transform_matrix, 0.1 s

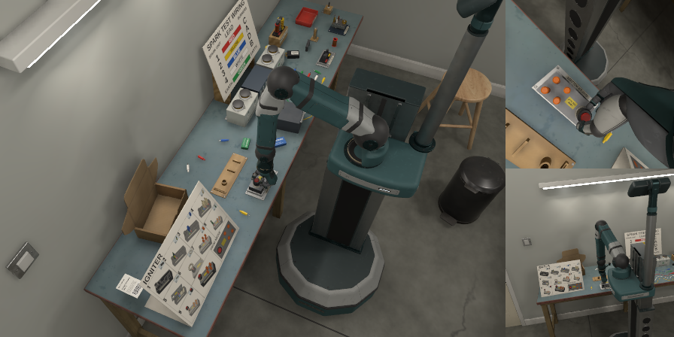R 130 -366 78, 2 -60 -80, -3 80 -60, 16, tips 15 25 124, 15 70 126, 7 43 74. Base. Camera 1058 29 1614, -52 -24 -82, -41 91 0
matrix: -0.999 -0.031 0.023 0.130 -0.038 0.799 -0.600 -0.366 0.000 -0.601 -0.799 0.078; gripper: 0.016; thumb: 0.015 0.025 0.124; index: 0.015 0.070 0.126; middle: 0.007 0.043 0.074
base: 0.000 0.000 0.000

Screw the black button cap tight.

matrix: -1.000 -0.023 0.017 0.130 -0.028 0.799 -0.601 -0.366 0.000 -0.601 -0.799 0.078; gripper: 0.000; thumb: 0.015 0.033 0.122; index: 0.017 0.059 0.123; middle: 0.007 0.043 0.071
